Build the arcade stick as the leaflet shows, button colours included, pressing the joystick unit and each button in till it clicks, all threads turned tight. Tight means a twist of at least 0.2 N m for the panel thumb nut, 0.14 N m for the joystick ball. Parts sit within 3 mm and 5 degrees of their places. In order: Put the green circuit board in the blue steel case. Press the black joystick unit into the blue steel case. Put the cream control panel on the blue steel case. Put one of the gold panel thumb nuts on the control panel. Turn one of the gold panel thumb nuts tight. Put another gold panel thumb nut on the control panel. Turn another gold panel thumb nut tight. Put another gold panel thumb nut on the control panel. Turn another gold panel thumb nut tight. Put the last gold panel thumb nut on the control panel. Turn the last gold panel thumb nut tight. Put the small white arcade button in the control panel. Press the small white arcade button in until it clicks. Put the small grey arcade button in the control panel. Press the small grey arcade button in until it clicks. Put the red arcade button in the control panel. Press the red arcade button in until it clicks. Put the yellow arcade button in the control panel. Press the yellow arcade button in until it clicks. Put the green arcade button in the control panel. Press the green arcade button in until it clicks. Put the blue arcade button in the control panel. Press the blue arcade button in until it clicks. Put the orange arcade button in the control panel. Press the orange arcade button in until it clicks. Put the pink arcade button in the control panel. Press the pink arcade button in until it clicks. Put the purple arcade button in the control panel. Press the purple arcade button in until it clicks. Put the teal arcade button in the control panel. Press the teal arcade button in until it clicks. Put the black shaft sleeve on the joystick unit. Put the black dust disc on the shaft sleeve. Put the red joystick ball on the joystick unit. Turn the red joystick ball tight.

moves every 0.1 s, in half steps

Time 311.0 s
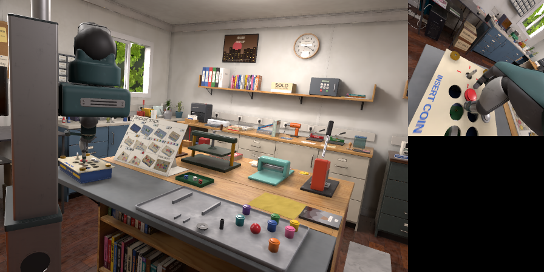C509 R362593571500600500458500591022t515521624i515572625m507544569e387455525

R500498500m500499504
R500496500t500501500m500500503
R500490500t501508499i501492499m500500501
R501486498t500505500i500495500
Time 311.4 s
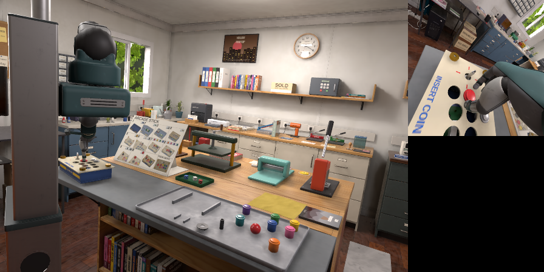C509 R362591571500600500458500591017t515525624i515569625m507544574e387454525

R501486498t500503500i500495500
R500490500t501513497i501488497m500500499
Rt500503500i500496500m500500501
Rt500502501i500498501
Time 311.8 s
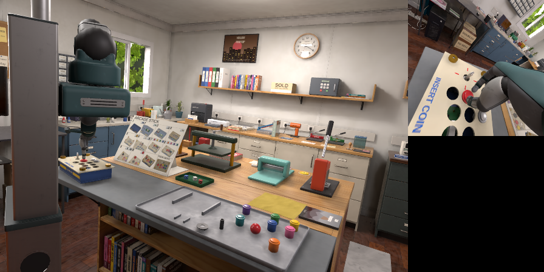C509 R362590571500600500458500591007t515531624i515562625m507544574e387452524

Rt500499502i500501502
R500504500t501506498i501493498m500500499
R500512500t502523492i503478491m500500497
R500518500t499500500i500501500m499500500
R500520500t499494502
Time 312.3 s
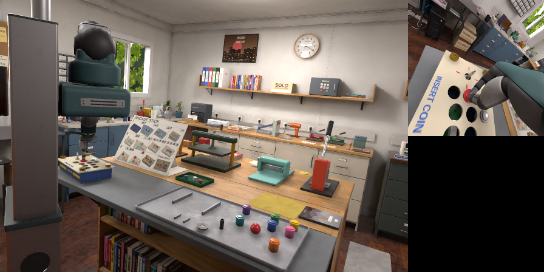C509 R362591571500600500458500591000t516541621i517552622m507544573e387454525

R502522499i498509503
Rt500498501i500502501m500500499
Rt500502500i500497500m501500497
Rt501505499i501495499
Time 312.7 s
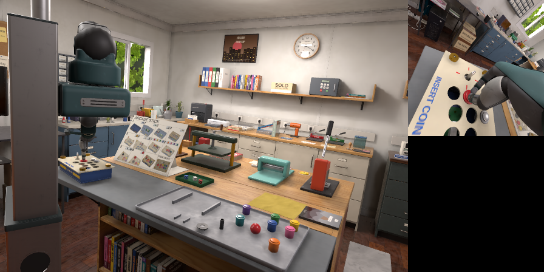C509 R361591571499600501458499591000t516539622i517554623m506544573e387454525

Rt500504499m500500497
R503520497t500501500i500499500m500500497
R503500497t500499501i500502501m500500497
R507478496t500498501i499503501
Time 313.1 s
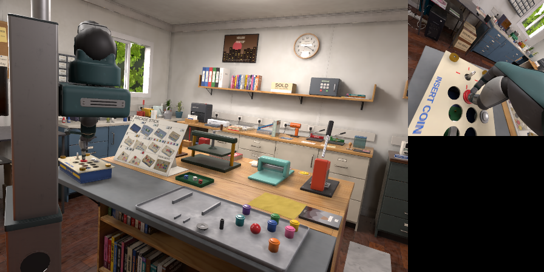C509 R362591571500600500458500591000t516539622i517555624m507544569e387454525

R524450490500504500500t500493502i499507501m500499500
R544436478500506500500t500485502i499515502m500500502
R570456467500510500500t500480501i499519501m500501504
R589484460500516500500i499515501
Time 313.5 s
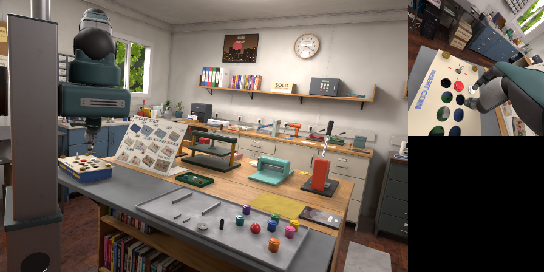C509 R373581565500600501464499593019t516523624i515571626m507544571e392443523

R597500456500518500500m500500502
R600504453498518499500t500496500m500499502
R602504453498520499500
R603504456500522500500
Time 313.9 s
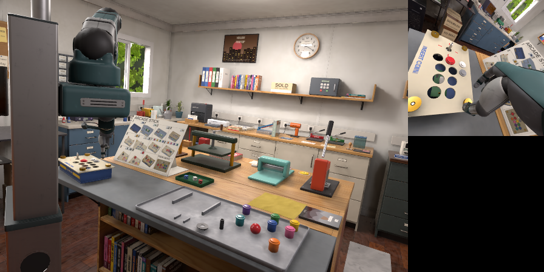C509 R394581555500600500478500598028t515517624i515576626m507543574e403441525

R603504456500524500500
R601504455500526500500
R604504454500526500500
R604504452499528498500
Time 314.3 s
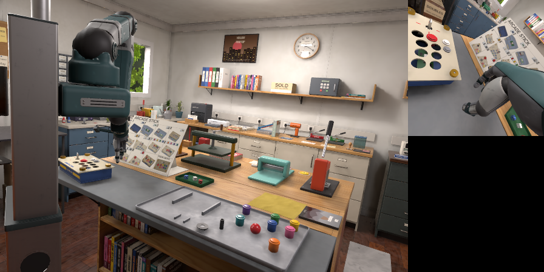C509 R412582547499600501495499600028t515517624i515576626m507543574e417442528

R604504454498530499500
R604504454500532500500
R604504454501532498500
R604504452499534498500
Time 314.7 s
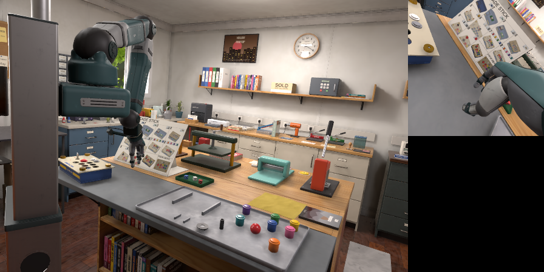C509 R436583536500600500521500598028t515517624i515576626m507543574e436444528

R604504452498536499500
R604504454500536500500
R604504452501536498500
R605504450499538498500
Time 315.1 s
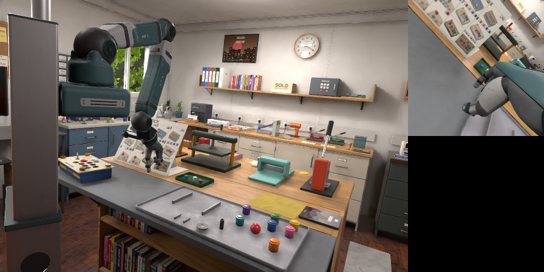C509 R455583527500600500544500590028t515517624i515576626m507543574e457446522

R607504451498538499500
R606504452498536499500
R604502452501536498500
R605502450501534498500
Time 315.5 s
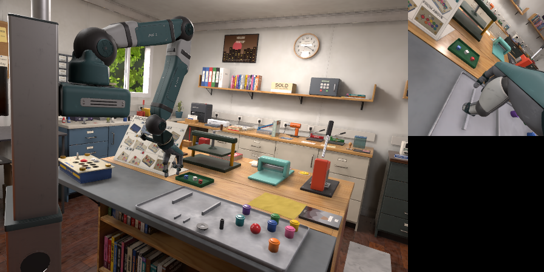C509 R476584518499600500567500574028t515517624i515576626m507543574e475446510

R605502450499532498500
R605502450498532499500
R605504450498530499500
R603504449498528499500
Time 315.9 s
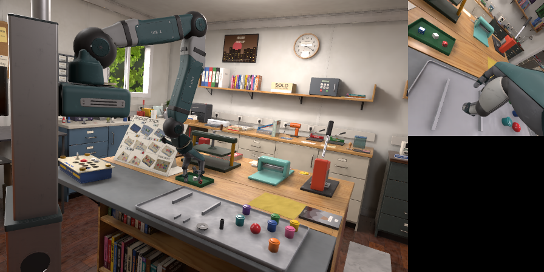C509 R498585508499600500582501557028t515517624i515576626m507543574e487445496

R603502449501526498500
R603502449501526498500
R601502449498522499500
R601502449498520499500
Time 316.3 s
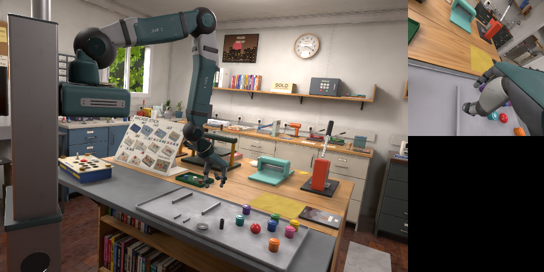C509 R522585497499600500592501539028t515517624i515576626m507543574e494445483

R601502449500520500500
R599504448500520500500
R601502449501518498500
R599502448499516498500
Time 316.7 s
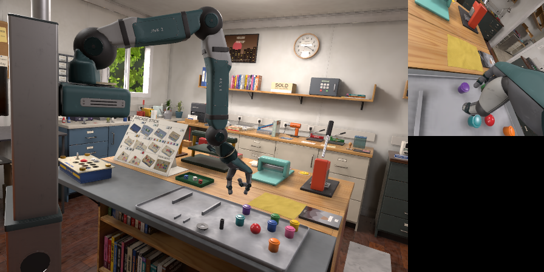C509 R544586487499600500597500525028t515517624i515576626m507543574e499447472

R599502448498514499500
R598502450500514500500
R598502450501514498500
R598502450501512498500
